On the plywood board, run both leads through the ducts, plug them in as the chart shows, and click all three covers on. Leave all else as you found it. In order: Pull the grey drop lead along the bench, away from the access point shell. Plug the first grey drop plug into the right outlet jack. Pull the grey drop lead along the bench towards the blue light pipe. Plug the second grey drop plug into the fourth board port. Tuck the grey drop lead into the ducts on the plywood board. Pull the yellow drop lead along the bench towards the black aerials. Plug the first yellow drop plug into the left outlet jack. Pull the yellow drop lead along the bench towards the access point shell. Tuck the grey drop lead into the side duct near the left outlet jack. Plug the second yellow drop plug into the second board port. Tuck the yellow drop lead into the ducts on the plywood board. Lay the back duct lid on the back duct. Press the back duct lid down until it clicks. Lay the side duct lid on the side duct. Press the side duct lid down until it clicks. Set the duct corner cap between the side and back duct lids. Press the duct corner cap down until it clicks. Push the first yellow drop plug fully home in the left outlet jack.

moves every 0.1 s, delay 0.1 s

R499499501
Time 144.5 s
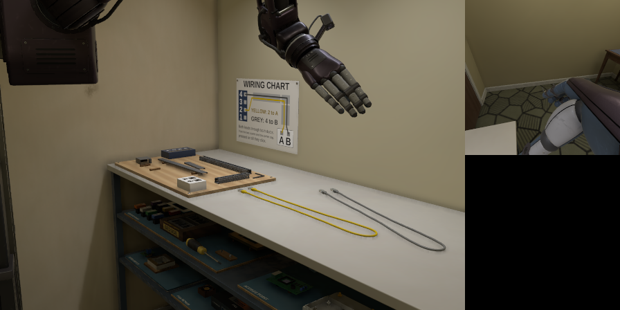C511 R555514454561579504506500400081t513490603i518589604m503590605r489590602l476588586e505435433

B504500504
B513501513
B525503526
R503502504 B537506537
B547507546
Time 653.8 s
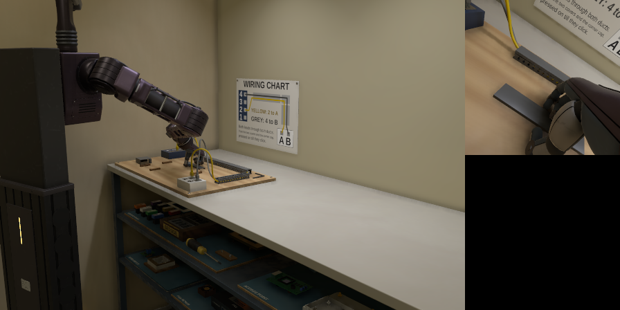C511 R462603719491598515585500553018t514517590i514559591m505537563r492534556l483532550e468546637

R499501500t500503500i500495500
Rt500504500i501495500
Rt500501500i500500501
Rt500502500i500498499m500500499r500500499l500500499
R499500500t500504499i501496498m500500497r500500497l500500498
Rt500506498i501494497
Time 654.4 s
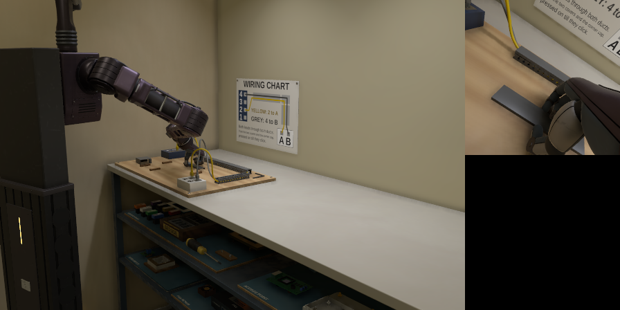C511 R462603719491598515585500553013t514520590i515555592m505536562r492534556l483532550e468546637

R499501500m500500497l501500498
Rt500506498i501492497m500500497r499500498l501500498
Ri501493497r499500498
Ri501492497m500500497r500500498l500500498
Rr500500498l500500498
R499500500m500500497r500500498
R499495500r500500498l500501498
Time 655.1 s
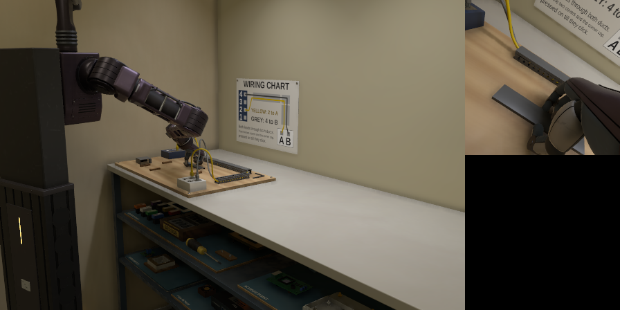C511 R462603719491598515585500553012t514522590i514556592m505537557r492534551l483533546e468546637

R500487499t500504498i501493497m500500498r500501498
R503475498t500502499i501494498m500501498
R505467497i501495499m500501500l500501500
R504475498m500500501r500501500
R501488499m500500502r500501501l500501501
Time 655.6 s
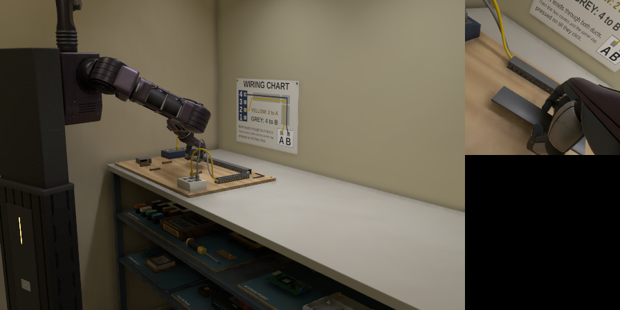C511 R463595718491598515585500553012t515521591i514555592m505537553r492535548l482534544e471542636

Rm500500502l500500501
hold
hold
R507499495499494501500
R516498490498487501500
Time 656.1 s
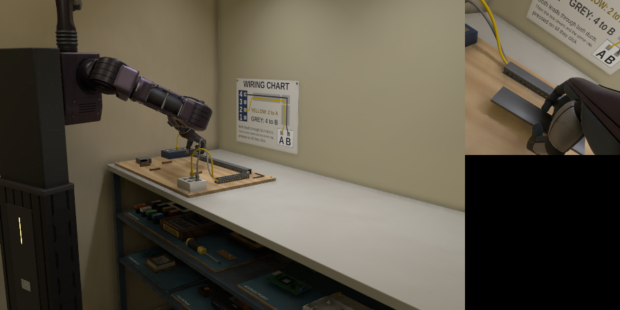C511 R464592718490598514584500554012t515521591i515555592m505537556r492536549l482534545e472541635

R522496486499483501500i501495498e514484476
R522496485499482500500e513483476
R522496486498482500500e511483478
R521497487498481501500
R522496487499481501500
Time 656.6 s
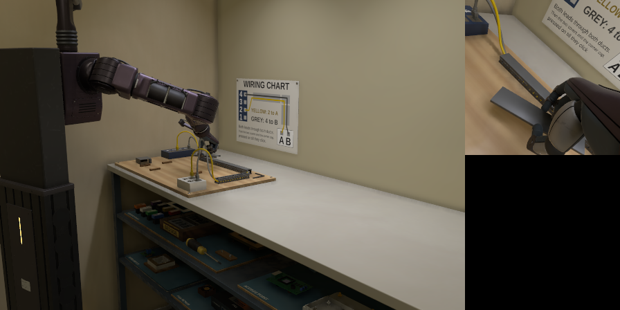C511 R476590711486599507564503577012t515521591i515555592m505537556r492536549l482534545e478534624

R522497486499482501500
R522496485498482500500
R522496486498482500500t500503498i501494497m500500499
R521497485498481500500t500504498r500500499l500500499
R519497484498481501500t500505498i501493497m500500498l500501499
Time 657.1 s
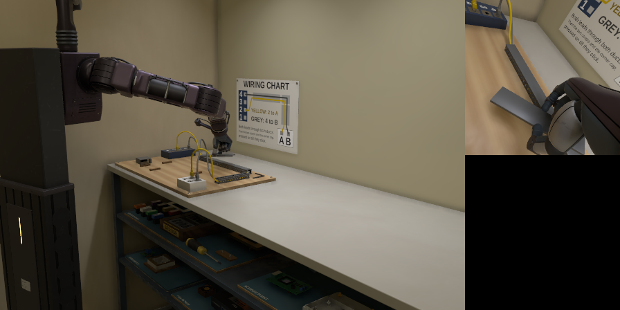C511 R487589704483599500538506592012t515521591i515555592m505537556r492536549l482534545e481527617

R518498482498482501500r499501498
R516499480499481500500t500506497i501492496l500501499
R512501477499481500500m500500499
R510501474498481500500r500500499
R509502472498481501500i501492497
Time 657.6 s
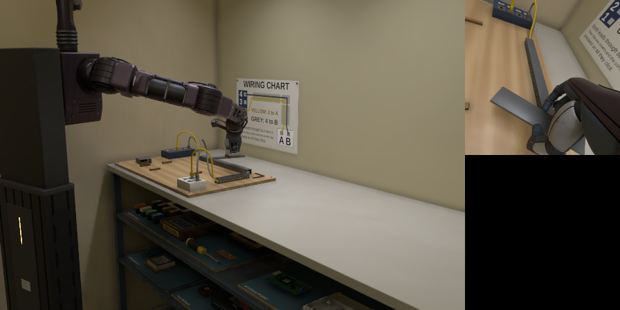C511 R497589692484598491502509600012t515521591i515555592m505537553r491536547l481535543e481526614

R508503471498481501500
R507504471498481500500
R507503471498481500500
R507503470498481500500
R507504470498482500500
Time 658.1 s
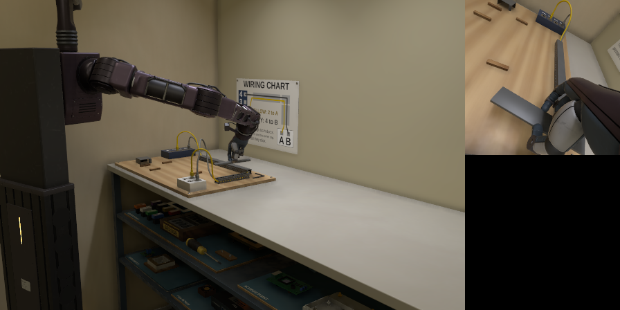C511 R502590677487598483468512594012t515522591i515555592m505537553r491536547l481535543e481527611

R505506471498483501500
R501508472498485501500e500498496
R495510479499490500500
R491512486
R491510492
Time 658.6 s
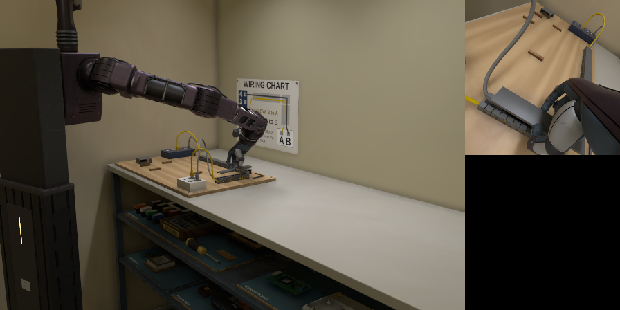C511 R503595663492597478446514583012t515522591i515555592m505537553r491536547l481535543e481527608

hold
R498500500500500500500
hold
hold
R498501499
R496503497
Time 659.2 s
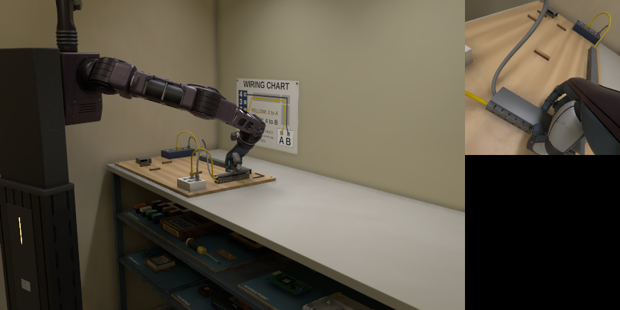C511 R501597662492597478446514583012t515522591i515555592m505537553r491536547l481535543e481528606

R496503497
hold
hold
hold
R499500500
R499501500
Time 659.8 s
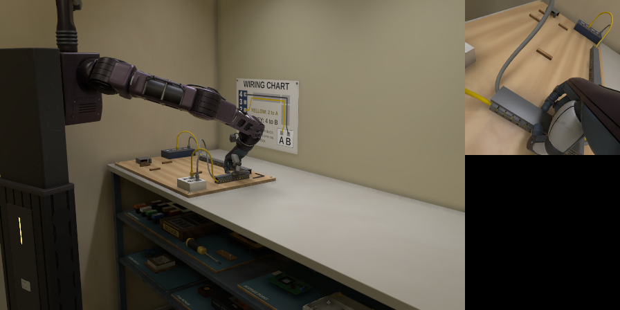C511 R501598661492597478446514583012t515522591i515555592m505537553r491536547l481535543e480528605

R499502500
R499502500
R499499500
hold
hold
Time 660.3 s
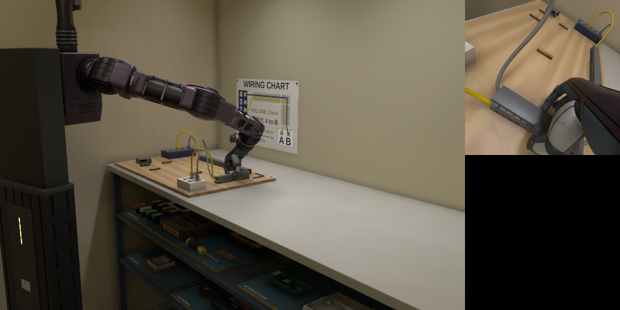C511 R501598661492597478446514583012t515522591i515555592m505537553r491536547l481535543e480529605

hold
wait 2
R499500500500500499500t500503499i500495498
R500500499500499498500t500502499i500496498m500500501r500500501l501499501
R501500498501499499500m500500502r500499502
R501501498503499501500l501499502
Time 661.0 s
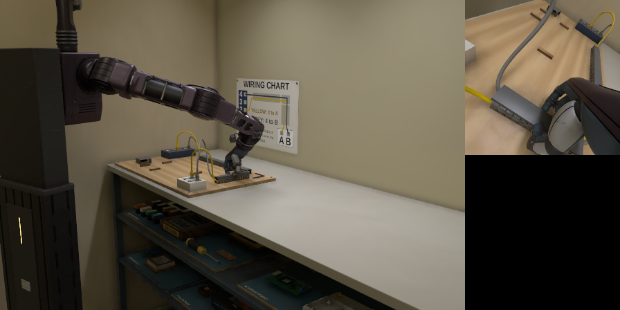C511 R501599661493597478445514582012t515522591i514555592m505537553r491536548l482535543e480528605

R500502499507500504500m500500502
R500502499510500507500t500502499i501494498
R499502499507500505500t500503499
R499502500i501493497m500500499r500501499l500501499
Rt499504499i501492497m500500498r500501498
